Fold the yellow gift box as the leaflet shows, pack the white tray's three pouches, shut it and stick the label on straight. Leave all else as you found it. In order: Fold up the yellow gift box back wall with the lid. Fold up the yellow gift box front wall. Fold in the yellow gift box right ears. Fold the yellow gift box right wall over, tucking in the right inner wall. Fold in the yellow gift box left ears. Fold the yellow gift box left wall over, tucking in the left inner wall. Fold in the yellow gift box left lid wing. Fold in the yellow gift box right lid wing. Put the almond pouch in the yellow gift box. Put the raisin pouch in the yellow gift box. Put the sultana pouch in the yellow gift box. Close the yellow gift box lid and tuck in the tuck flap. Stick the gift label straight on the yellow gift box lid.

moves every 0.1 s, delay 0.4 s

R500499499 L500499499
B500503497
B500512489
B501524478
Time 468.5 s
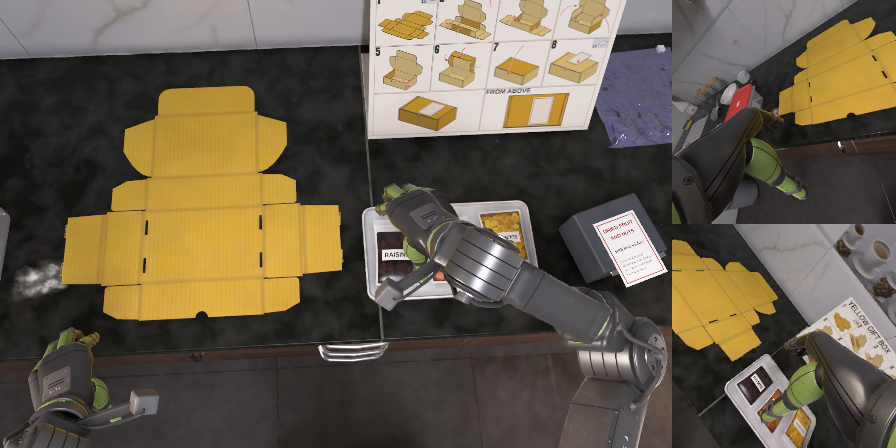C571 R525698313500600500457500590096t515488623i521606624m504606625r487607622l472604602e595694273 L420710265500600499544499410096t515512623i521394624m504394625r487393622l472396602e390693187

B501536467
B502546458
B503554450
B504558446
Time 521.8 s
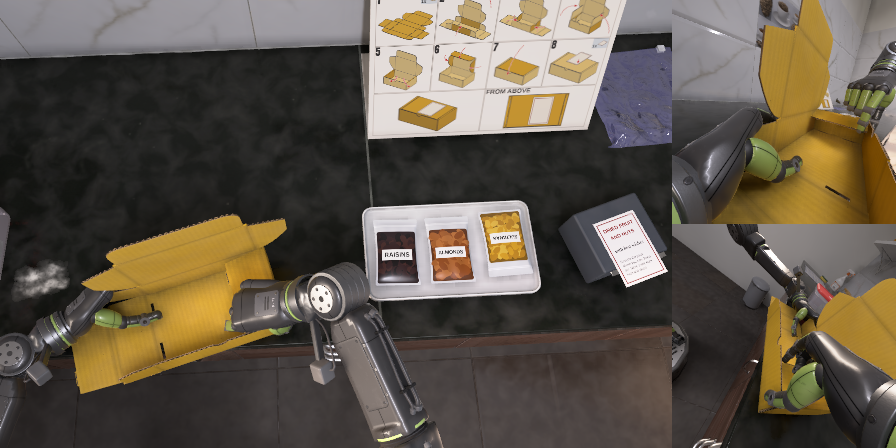C571 R470735288488599499401488499033t519512625i515577626m506543573r490541564l479539558e530700225 L425745300587549508480548415040t524476624i519417625m504424625r487428622l473426609e363731204

R501504503500498495500t496514497i501489498m500500497r499500497l500500498
R500505503501498495500t496510498i501494499m500500497l500500498
R501505503501498496500t496510498i501493498m500500497r500501498l500501498
R502505503501499496500t495510498i501492498m500501498r500501498
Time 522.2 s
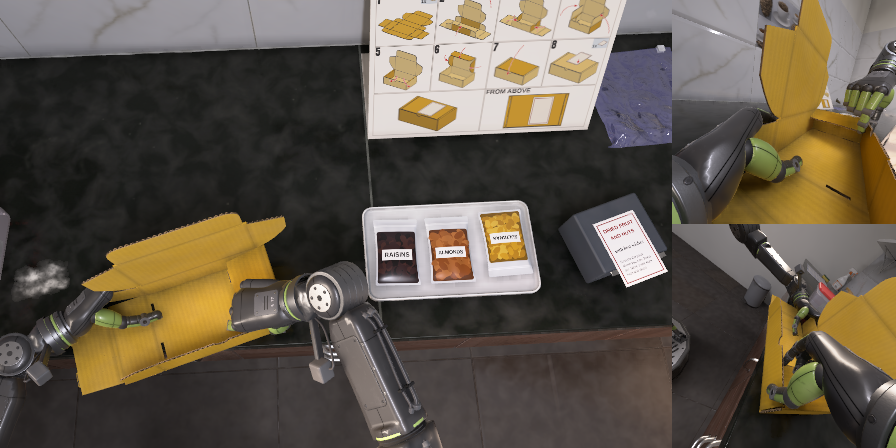C571 R471735288491600499400491497018t520523624i516567624m506543570r491541562l479539556e529699226 L425745300587549508480548415040t524476624i519417625m504424625r487428622l473426609e363731204

R503505503t495510498i501491498l500501498
R503504502t495510498i501490498r500501499
R504503501500499499500t494510498i501489497
R505503501t495510498i502489497l501500501
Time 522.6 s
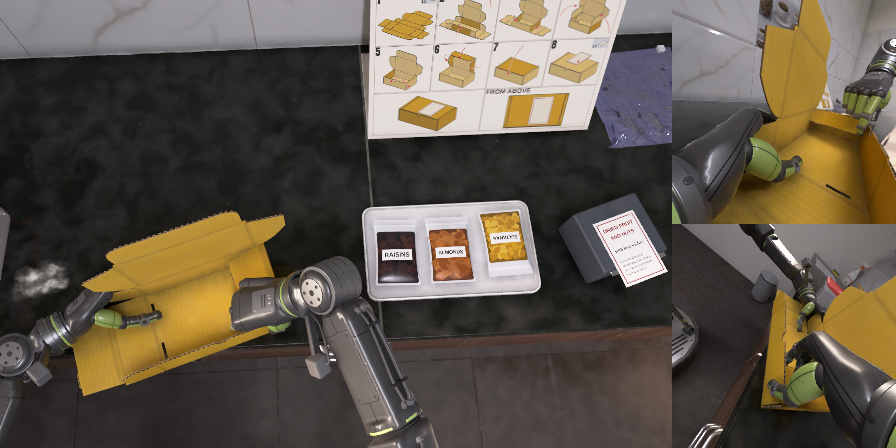C571 R472737289498600500400498495011t522528623i516566624m506544566r490541559l478540554e527698227 L424745300587549508480548415040t524476624i519417625m504424625r487428622l473426609e363731204

R505503501500500499500t495509497i502487496m500500501r500500501
R505503500t496509497i502487496
R506503500501500499500t496508497i502485495
R507502500t496508498
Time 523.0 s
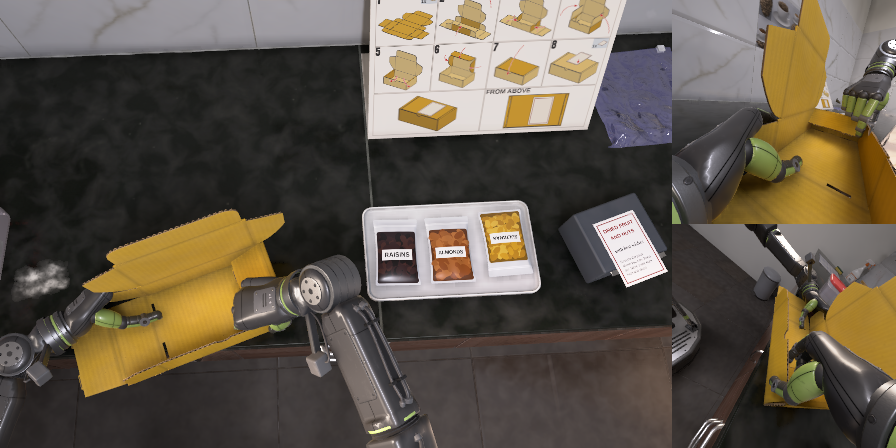C571 R473738290499600500400499494006t521533622i516565625m506544566r490542558l478541553e527698227 L425745300587549507480548415040t525476624i519417625m504424625r487428622l473426609e363731204

R506501500500500499500t496508497i502483494r500500499
Rt496509497m500500499l500500499
Ri503481493
Rt497509496i503481493
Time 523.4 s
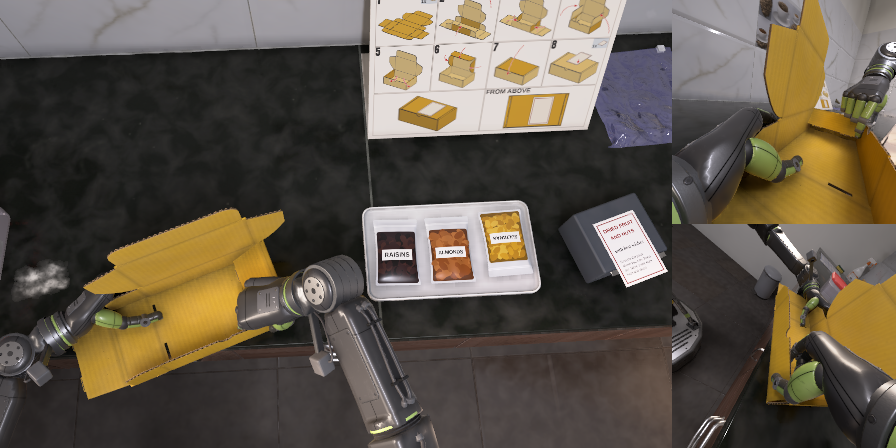C571 R475739290499600500400499495002t521537621i516565624m506544566r490542559l479541554e527698227 L425745300587549507480548415040t525476624i519417625m504424625r487428622l473425609e363731204

R502500497500502499500t497510496i503480493m500500498r499501499l500501499 L503507496501501502500
R500500489500507499500m500501498r499501498 L503508496502501502500
R499499481500511500500t497508497i503482493l500501499
R497499477500512500500t497506498i503485495m500501499l500500499e523512483 L501508496502501502500
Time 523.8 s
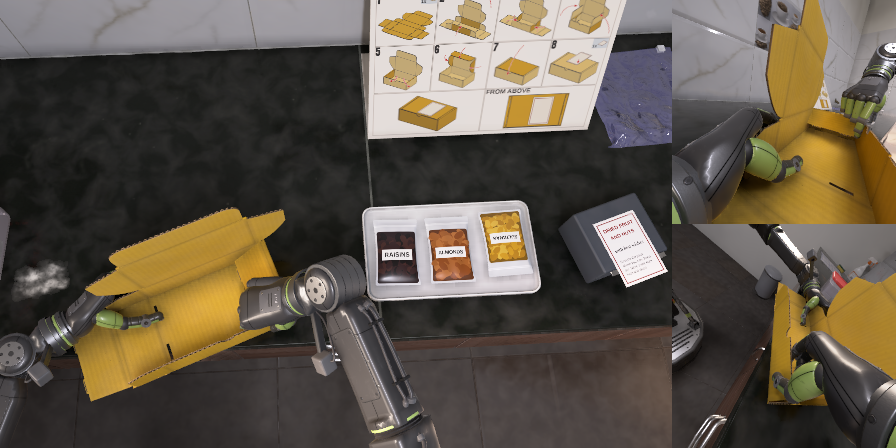C571 R475739290499600500400499495001t521539621i516565624m506544566r490542558l479541553e527698227 L425745300587549507480548415040t525476624i519417625m504424625r487428622l473425609e363731204

R495500477500513500500t496505498i502487495e521509484 L501508497503501502500
R493500478500513500500t496504499i502488496r500501499 L500508498503500501500
R491499479500512500500t496503499i502490497 L500508498503500501500t488509501
R490499480500511500500t496503499i502491497 L500509498503500502500
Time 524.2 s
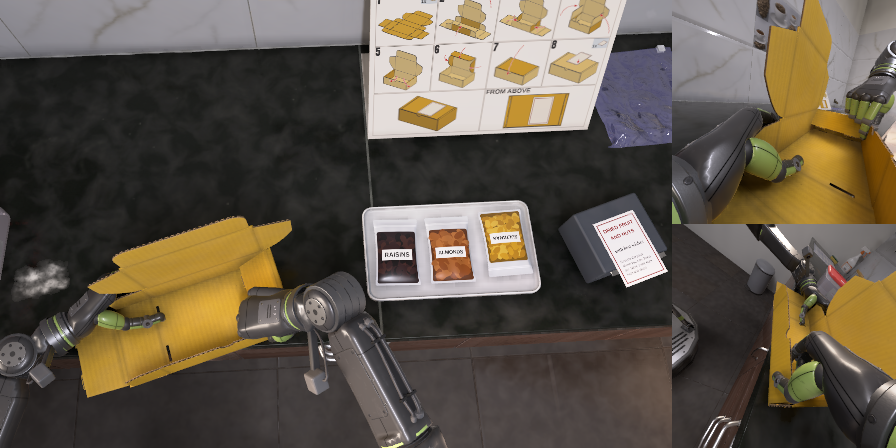C571 R474739284500600500400500508000t521539620i516562624m506545563r490543557l478542552e535702221 L426745299587549507479550416039t527476624i520419625m504424625r487428622l473425609e364731204

R491500483500510500500t496503499i502492497
R494500490t496502499i502494497 Lt487507501i501504500m500503500r500503500
Lt487507501
Ri501494498 L500508499
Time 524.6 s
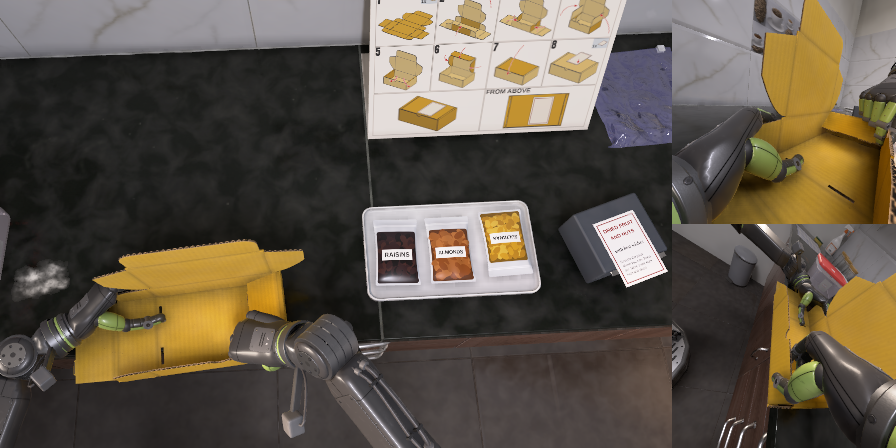C571 R470739274500600500404500529001t521537621i516561624m506545563r490543556l478542551e541706215 L426745299587549509478553418038t528475623i520420625m504424625r487428622l473426609e365732204

Rt496507498i502490497 Li500504500
R501499499500501500500t496506498i502491497
R507499498500504500500t495500500i501497499m500500502r500499502l501499502
R511500497500507500500t494488503i499508502m500499505r500499505l501499503
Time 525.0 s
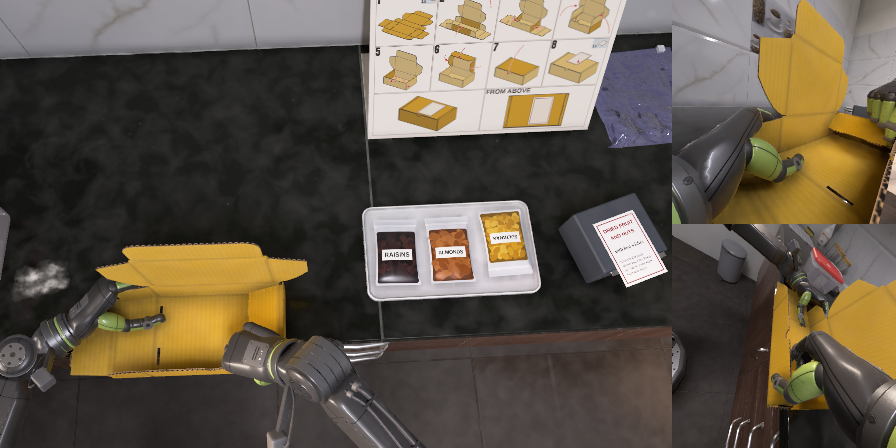C571 R470739272500600500405500532001t521536621i516560623m506545563r490543556l478542551e543707214 L426745299587549508478553418036t528475623i521421625m504426625r487431622l473426609e365732204

R513500497500511500500t494482504i499511502m500497508r500498505l501498507
R513499498499513500500t496479503i499511501m500498508
R512499499499512500500i500510500m500500506r500500502
R510500499500511499500i499506499m500500503r500500502l500500502 L500508499501500501500
R509501500501509499500t500496500i498504499m500501503r500500502
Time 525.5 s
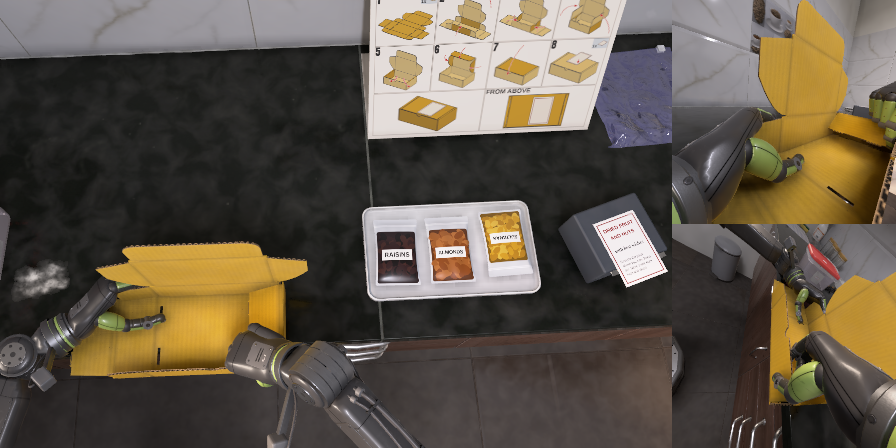C571 R472739271499600500409499542014t516528624i515571626m507544568r490542560l479540555e546707211 L426745299587549509478553418036t528475623i521422625m504427625r487431622l473426609e365732204

R507501501500506499500m499500503r500500502
Ri498497499m499500503r500500502
Ri499496500m500500503
Ri499495500r500499501
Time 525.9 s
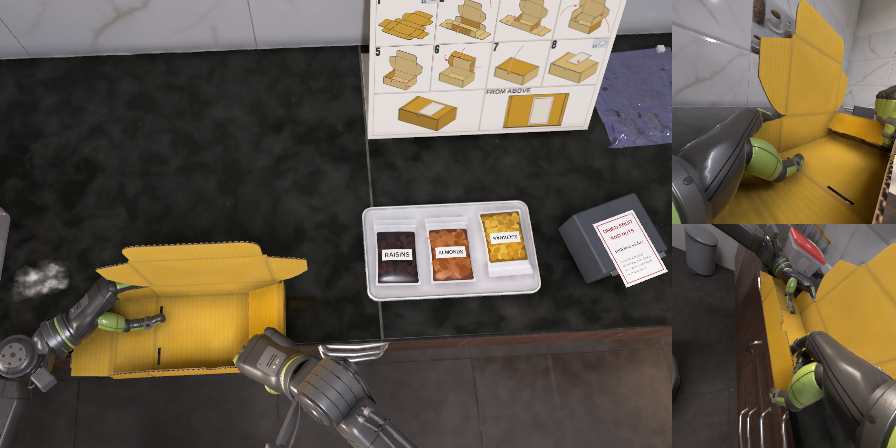C571 R475738270499600500416499555033t515515624i516585626m507544572r490541563l478539559e549708208 L426745299587548509479554418036t528475623i521422625m504427625r487431622l473426609e366732204

Ri499494500r500499501
Ri500494500
R503502501500499499500i500494500
R504502504500494500500i501494500
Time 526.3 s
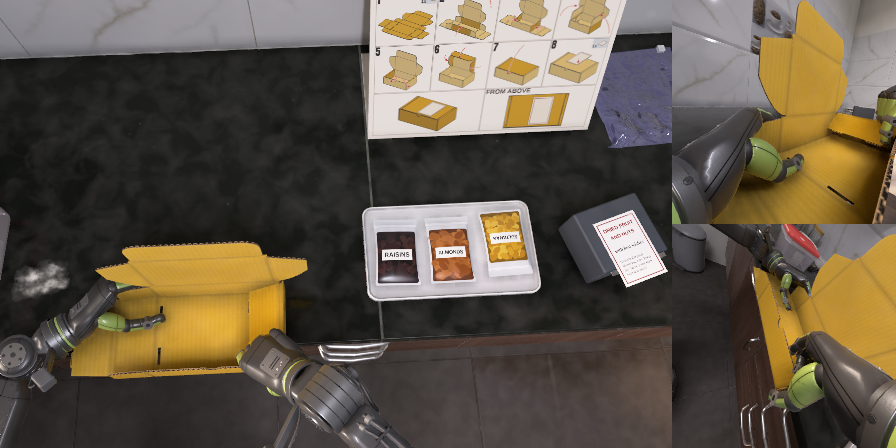C571 R476738270499600500418499557036t515514624i514585625m506543574r490541565l478539559e549707208 L426745299587548509478554418036t528475623i521422625m504427625r487431622l473426609e365732204

R504502508500487500500i501494500
R504502510500484499500i501494500
R504501510500483499500m499500500
R504500512500483499500m500500499
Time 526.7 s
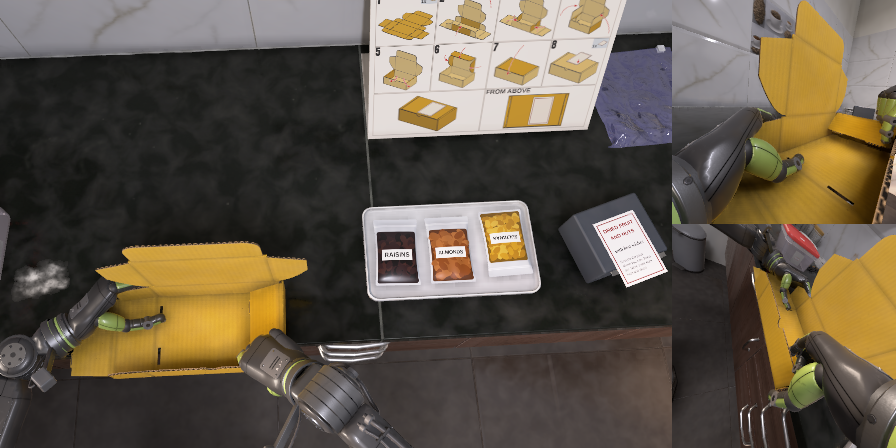C571 R476738271499600501416499554034t515513624i514582625m506543575r490540566l478539559e549707208 L426745299587548509478554418036t528475623i521422625m504427625r487431622l473426609e366732204

R503500515500483500500m500500498
R502500517500483500500i500499501
R501500517500483500500
R501500516500483499500i500500501
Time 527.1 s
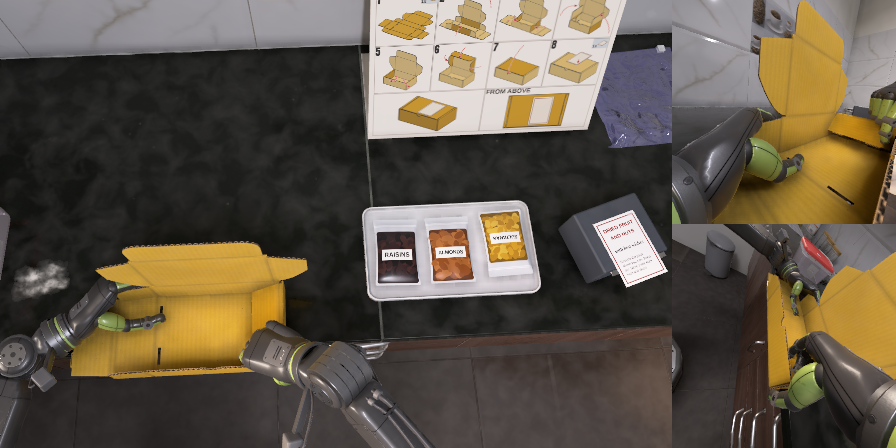C571 R477738275500600500405500532032t515514625i515578625m506544576r490540566l478539559e546705212 L426745299587549509478554418036t528475623i521422625m504427625r487431622l473426609e365732204

R501500515500484499500i499500500
R501499510500490500500
Ri499499499
L500508498
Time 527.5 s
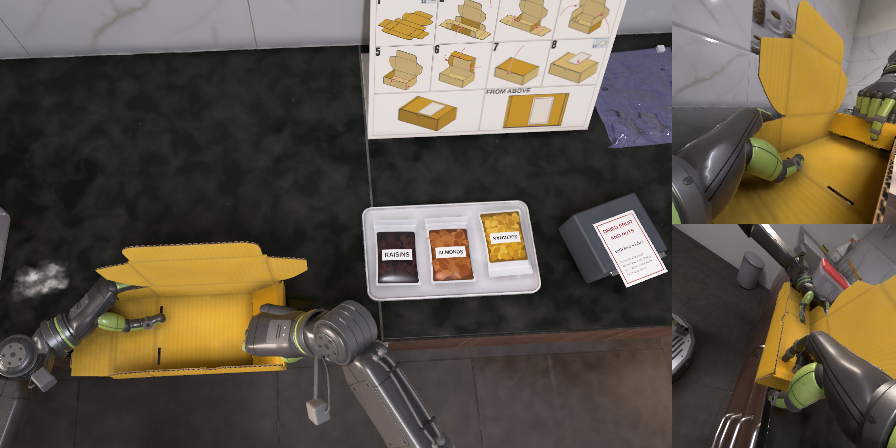C571 R478738281499600500400500509033t515514625i515579626m506544574r490540566l478539559e538701220 L426745299587549509478554418036t528475623i521422625m504427625r487431622l473426609e365732204

R501500500i500498499
hold
Rt500502500
R500500501t501507499i501493500m500500499r500500499
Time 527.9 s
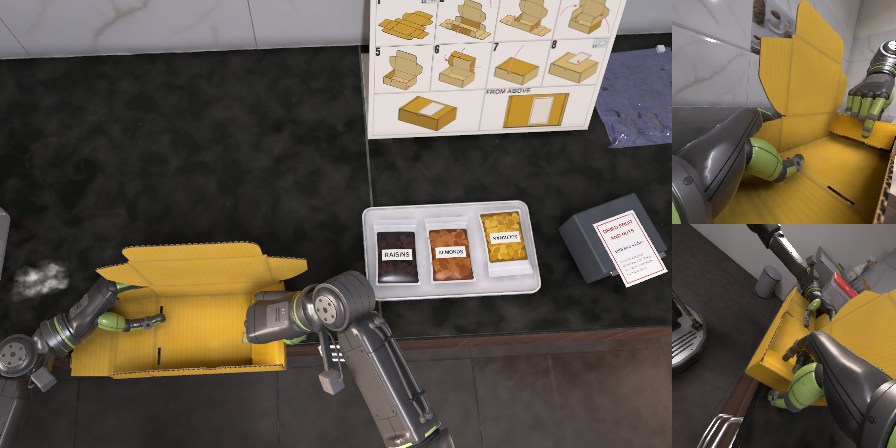C571 R478738284500600499400500497034t515514625i515581625m506544574r490540566l478539559e534700223 L426745299587548509478554418036t528475623i521422625m504427625r487431622l473426609e365732204

R500500501501499500500t501508499i501492500m500500497r500500498l501500498
R499499502t501507499i501492499
Rt500505500i500492500m500500497r500500498
R500499501t500504500i500492500l500500499
R500500501i500493500
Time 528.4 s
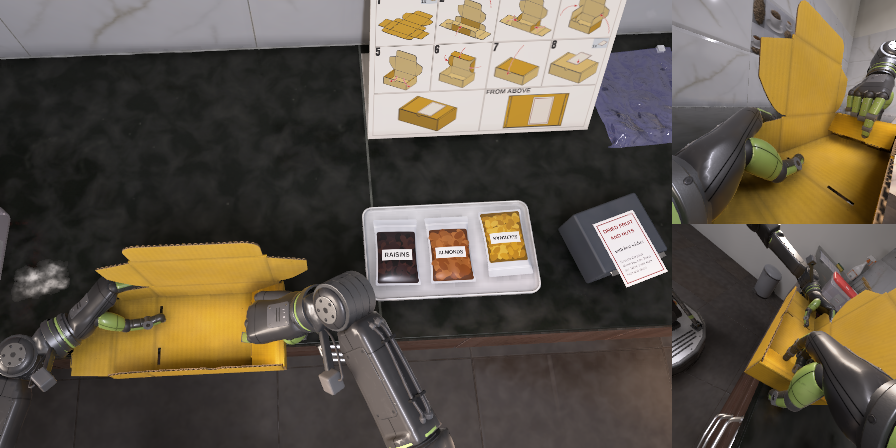C571 R478739285500600500400500497029t515517624i515580625m506544574r490540565l478539559e534700223 L426745299587548509478554418036t528475623i521422625m504427625r487431622l473426609e365732204

R499500502t500504500i501492499
R499500502t500505500i501492499
R501500502t499506499i500493499
R502500503t499507499i500493499
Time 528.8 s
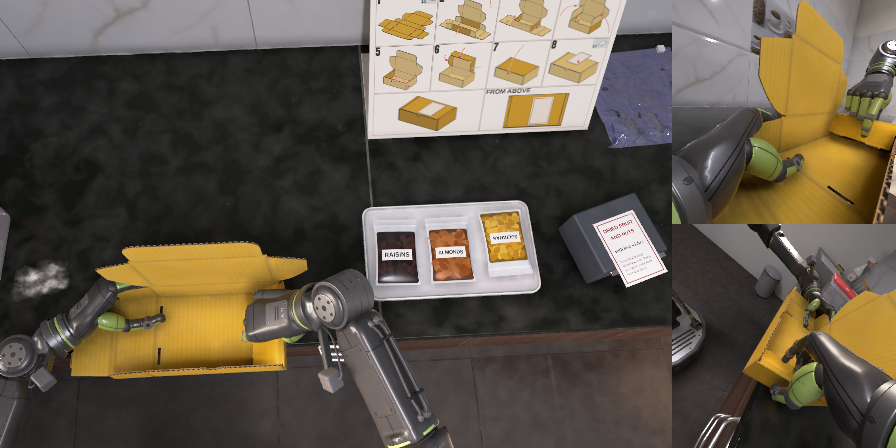C571 R477738285500600500400500496021t516523624i515575626m506544570r490540563l479539557e533699224 L426745299587548509478554418036t528475623i521422625m504427625r487431622l473426609e365732204

R503500503t499509498i500491498r500501499
R503500503t499509498i500490498l500500499
R503500502t499509498i501489498m500500499
R503500502t499509498i501489498r500500499
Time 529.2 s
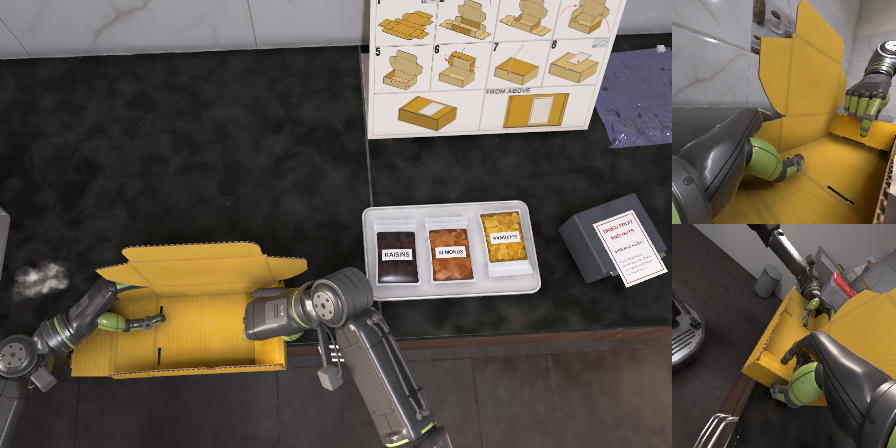C571 R478739286500600500400500496018t516525624i516572625m506544570r490540563l479539557e532699224 L426745299587548509478554418036t528475623i521422625m504427625r487431622l473426609e365732204

R504501501t499510498i502488498l501501499
R505501501t498511497i501488497r500500499
Rt498511497i501487497m500500499
Rt498512496i501486496r500500499
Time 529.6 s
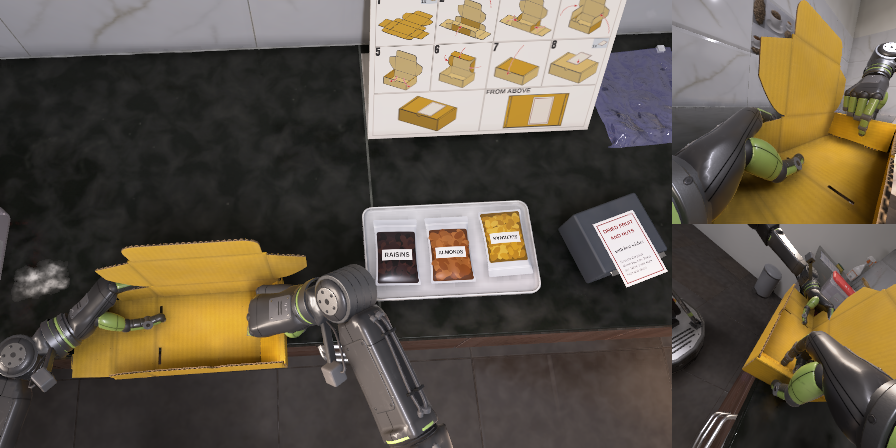C571 R479739287500600500400500496010t517530623i516567625m506544569r490541562l478539556e532699224 L426745299587548509479554418036t528475623i521422625m504427625r487431622l473426609e365732204

Ri502485496l500500499
Rt500514496i503484495m500500499r500500498
Rt500515495i503482494r500501498l500500499
R502500499t500516495i503481494
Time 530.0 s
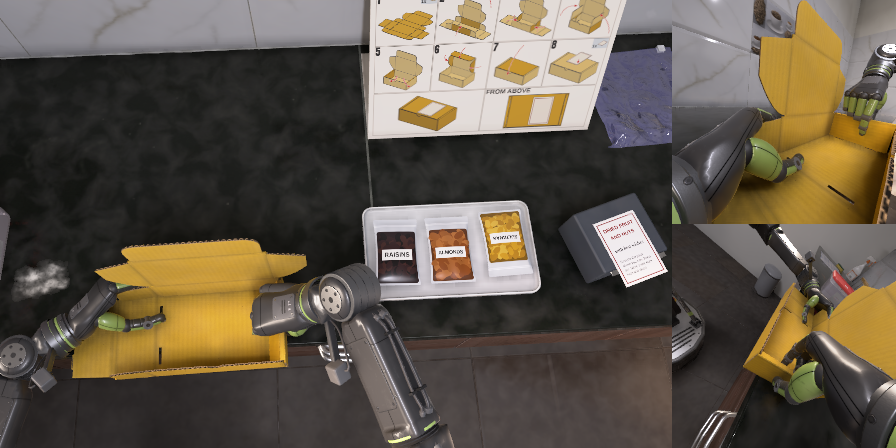C571 R480739288499600500400499496005t516534623i515564625m506544568r490541561l479540555e532699224 L426745299587548509479554418035t528475623i521422625m504427625r487431622l473426609e366732204

R501499499t500517494i503479493
Rt500518493i503478492
R500498499i503477491m500500499l500500499
Rt500520492i503476490
R501497500500499501500t501522491i504474490
R502497500499499505500
R504496500499500509500t501524490i505473489m500500499r500500499l500501499
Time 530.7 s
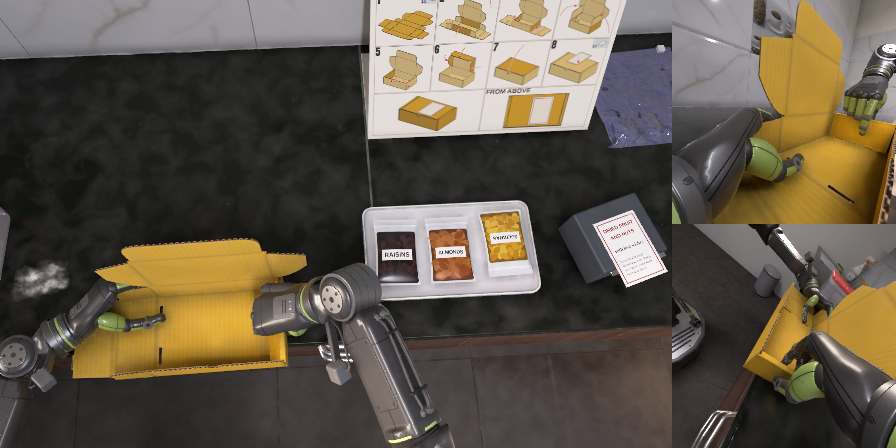C571 R480739288499600500400499496004t516535623i516564625m506544567r490542559l478540554e533698224 L426745299587548509479554418035t528475623i521422625m504427625r488431622l473426609e365732204

R505497500500500511500t501525490i505471488
R504497500500500510500t502525489i506469486
R501498499500500503500t502525489i506467485m500501499
R498498499500500495500i506465483r499501499
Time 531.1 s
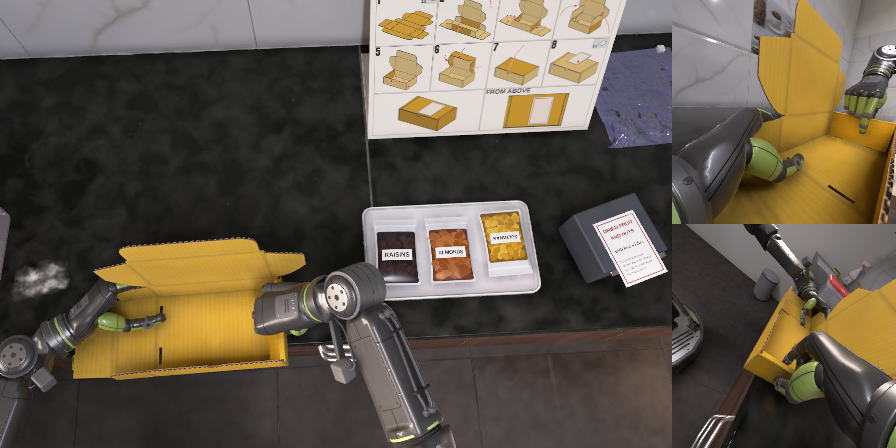C571 R480738288490600499401490495003t516537623i515565625m506544566r490542558l478541553e533699224 L426745299587548509479554418035t528474623i521422625m504427625r488431622l473426609e366732204

R496498499500500492500t502526488i507464483
R495499499500500493500
R496500499500500496500t503529486i507464482m500500499r500500499l501500499
Rt503531484
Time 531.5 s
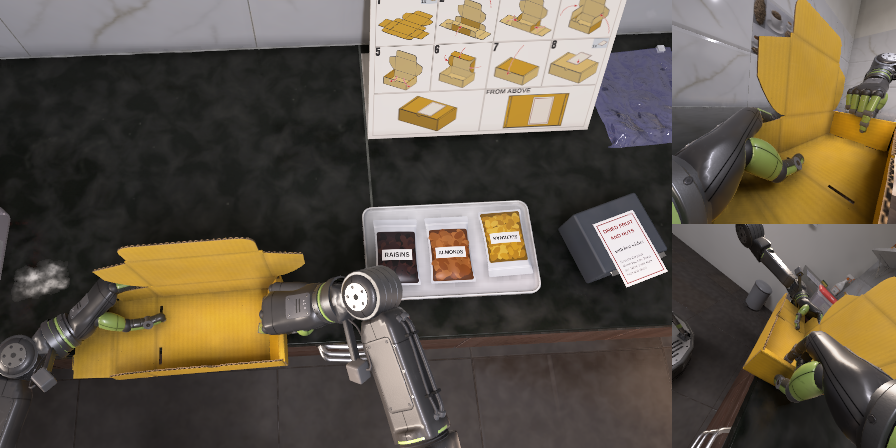C571 R480738288488599499401488496002t516537623i515565626m506545564r490542558l478541552e534700223 L426745299587548509479554418035t528474623i521422625m504427625r488431622l473426609e365732203

Rt503533483
Rt503535481i505474485r500501499l500501499
hold
hold
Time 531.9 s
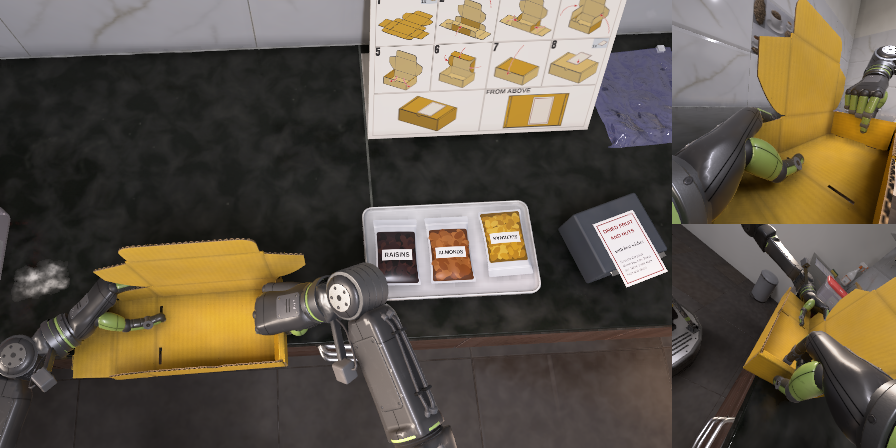C571 R480738287495600499400495496000t516537623i517554623m506545563r490542557l479541551e533699224 L426745299587548509479554418035t528474623i521422625m504427625r488431622l473426609e365732204

R499500500501500499500t502527488i504479490m500500499
R499502500501500496500t501523491i503484493
R499507500500500492500t500519493i502487495
R498511499500500490500t500516494i501488495
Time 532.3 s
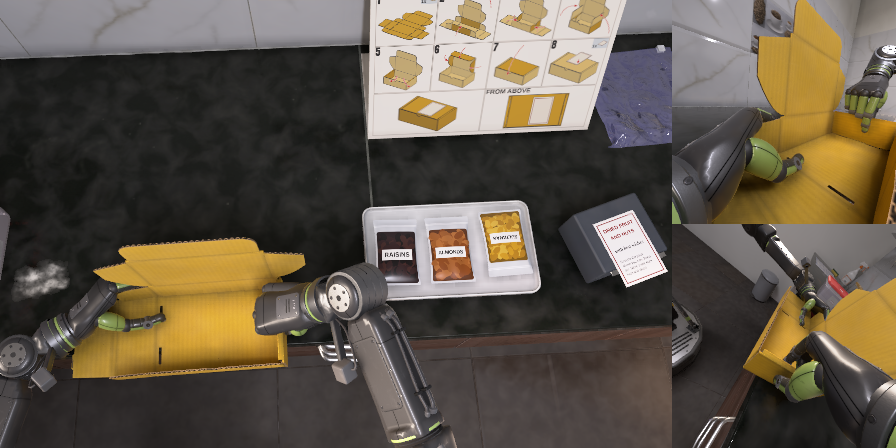C571 R480738287495600499400495496000t516537623i517555623m506545563r490543556l478542551e533699224 L426745299587548509479554418035t528474623i521422625m504427625r488431622l473426609e365732204

R499515498500499490500t499515495i499490496
R500519499500499493500t499513495i501492497
R500519500499500495500t501513496i502491497m500500501
Rt501513496i501492497
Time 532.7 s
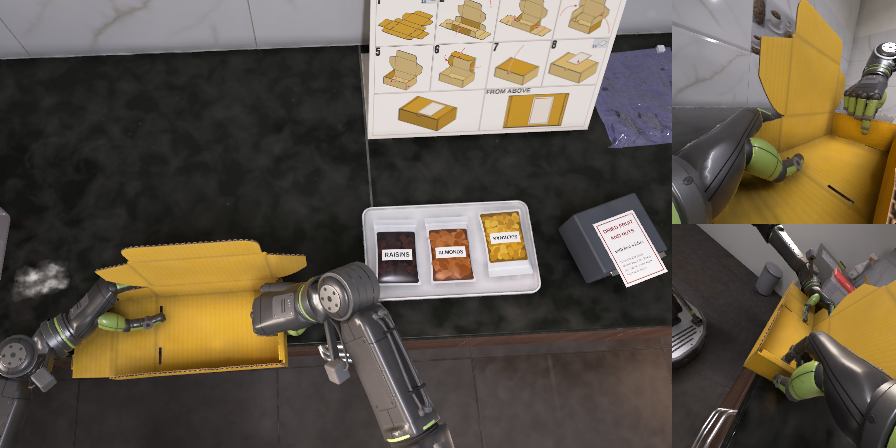C571 R480739288505600500400505496000t517537623i517556624m507545562r490543556l478542551e532698225 L426745299587549509479554418035t528474623i521421625m504427625r487431622l473426609e365732204

R502516499t501512496
Ri501494498
hold
hold
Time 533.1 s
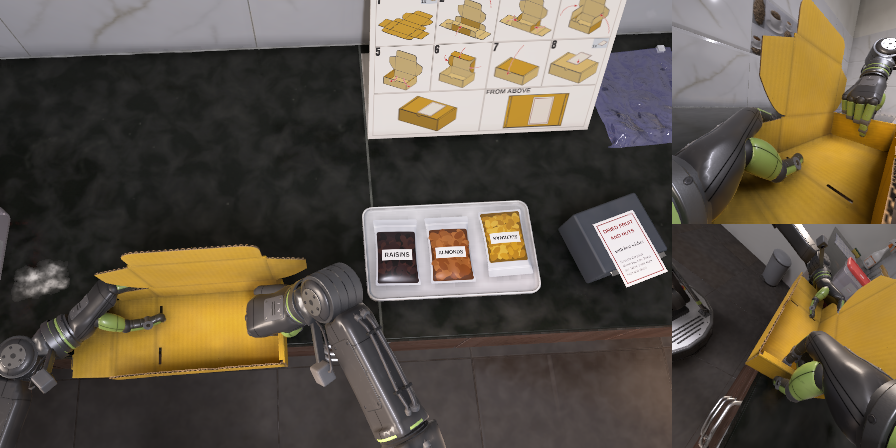C571 R480741288512599502401512496000t516535624i517554623m507545559r490543556l478542551e530697226 L426745299587549509479554418035t528474623i521421625m504427625r487431622l473426609e366732204

R503508501498500503500t500511497i500496499m500500502
R504502504498499507500t500505499i500498499
R504496506499498508500t500499500i500501500m500499500e501497501
R503489507499499508500t500497500i500503500m500499499e501494503
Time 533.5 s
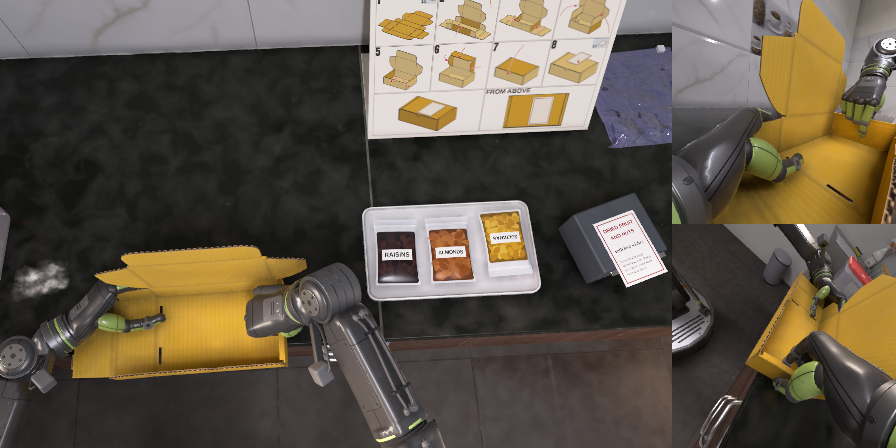C571 R480741288512599502401512496000t516534624i517554623m507545559r490543556l478542551e530697226 L426745299587548509479554418035t528474623i521421625m504427625r487431622l473426609e366732204

R500471504t500495500i500504500e502488504
R495459499499501503500t500499500i500499500m500500502r500499501l500499501
R482469497500505505500i500499500m500499504r500498502l500499502
R469490495500510508500t499502500i499501501m500497507r500499503l500499503
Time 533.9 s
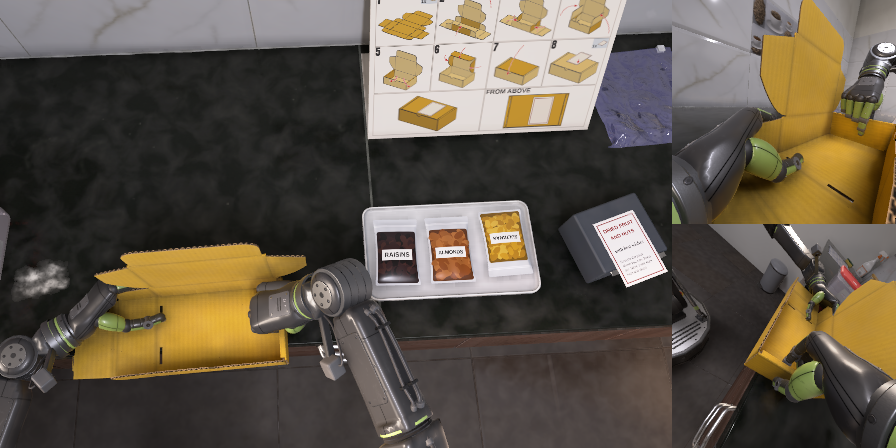C571 R480739290502600501400502493003t516533624i517557624m507545559r490543556l478542551e530696226 L426745299587548509479554418035t528474623i521422625m504427625r488431622l473426609e365732204

R463503495500511509500i499504501m500499509r500498507l501497504
R465510495500510509500t499500500m500500506l501498505
R471523497i500503501m500500504r500500504l500500503
R478535498500502502500i500502501m499500502r500500502l500500503
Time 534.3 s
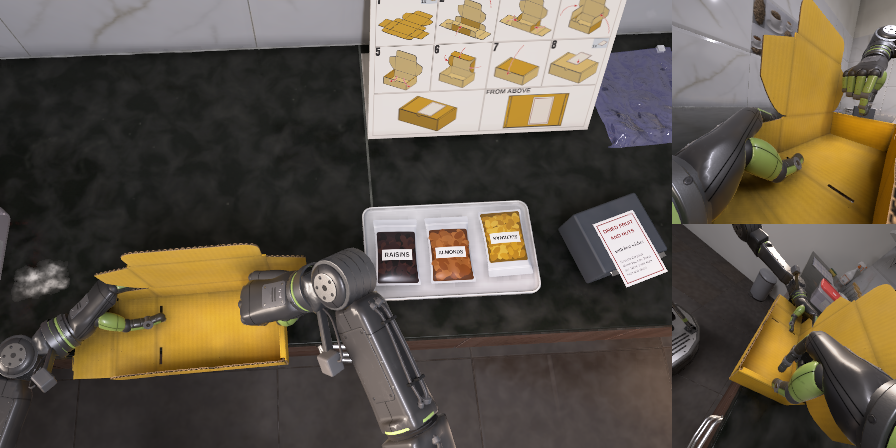C571 R472727289494600501400494501004t516532624i517557624m507543563r490542558l478541553e531695227 L426745299587548509479554418035t528474623i521422625m504427625r488431622l473426609e365732204

R487534499m499500502r500500502
R497526499i499500500m500500502l501500502
R500521500m500500502l501500501
R501519499m500500502r500500501 L501505499500500502500t490509502
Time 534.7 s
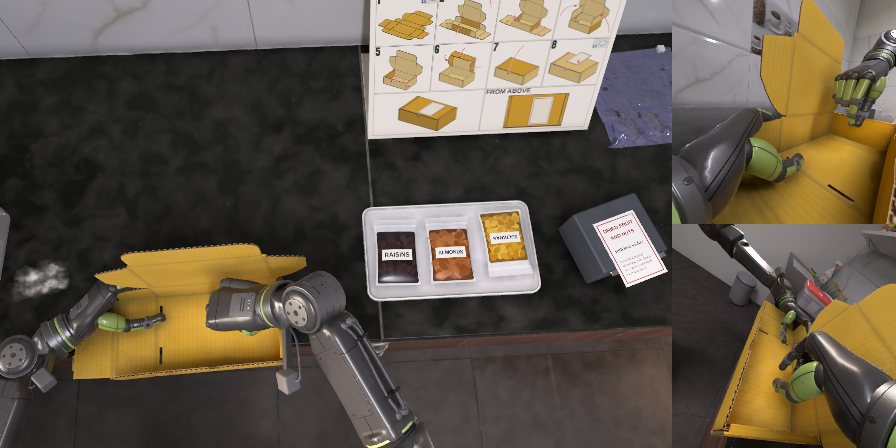C571 R459739288486599501402486511006t515532624i516562626m506543570r490541564l478539558e526703225 L426745299587548509479554418035t528474623i521422625m504427625r488431622l473426609e365732204

R501514499m500500502 L506493500494497502500t490512502i500499500m500496500r500494500l499496501
Rm500501502 L512481500488495500500t491519502i500492501m500488501r500487501l500490501
Rt499497502 L508482498485494499500t492520500i500487500m500483500r500480500l500483499
Rt498496502 L498489496485494499500t496514500i500489500r500483499l501488498
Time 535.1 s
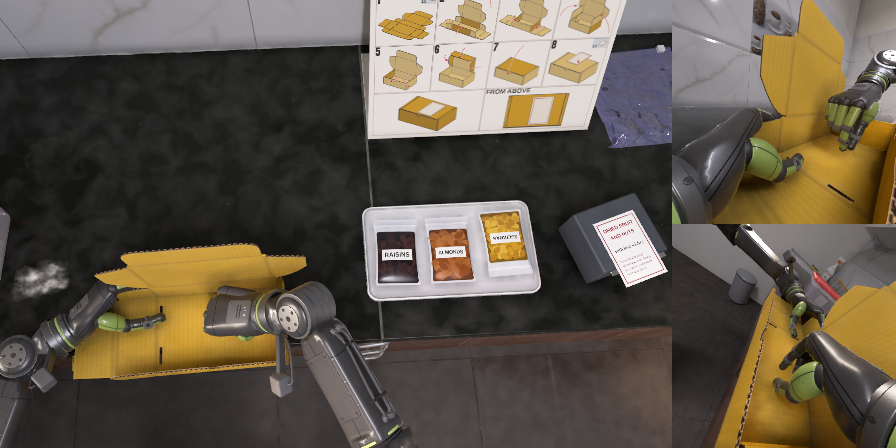C571 R458745288486599502402485510004t516533624i515562625m506543572r490540566l479539559e525707223 L426745299587549509479553418035t527474623i521422625m504427625r487431622l473426609e365732204

L494494495486494499500i500492499
Rt497494502 L493495495485494499500i500497500l500496499e475482502
Rt497494502 L494496495484494499500l499498499e476480503
Rt497494502 L494497496485494500500i500501500l499498500e480481504
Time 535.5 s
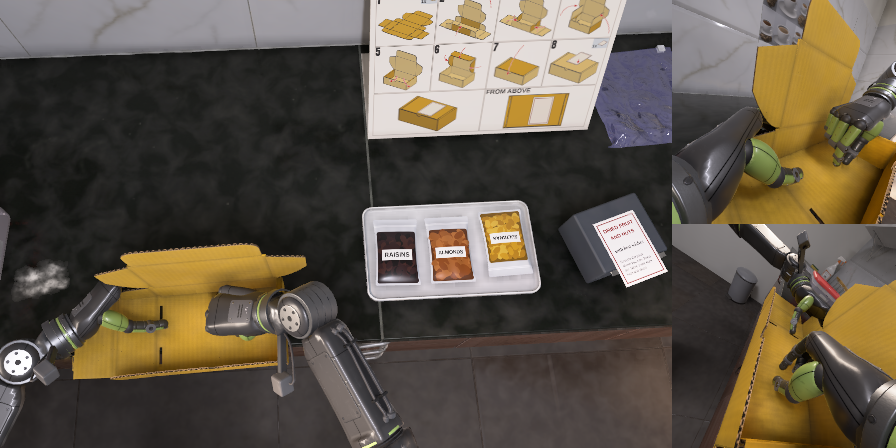C571 R459745288486599502402486511003t517535623i515562625m506543574r490540566l479539559e525706223 L428739298586550505487532406072t516497625i521410626m504410625r487411622l473410609e356727204

Rt496493502 L492497497488495505500
L489497499492495510500
L487497501493494513500
Rt496493501 L487498501493494513500
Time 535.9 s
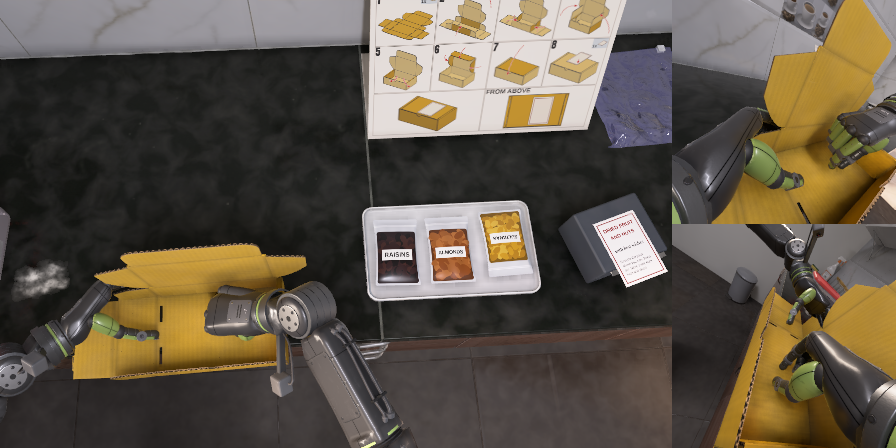C571 R458745288486599502402486511004t516534624i515562625m506543574r490540566l479539559e524706223 L426738296586551502495513401075t515498625i521408626m504409625r487408621l472407608e346719205

L486501501495495514500
Rt496493501 L486505500498497514500
Rt495493502 L485506500499498514500
L487506498499498514500
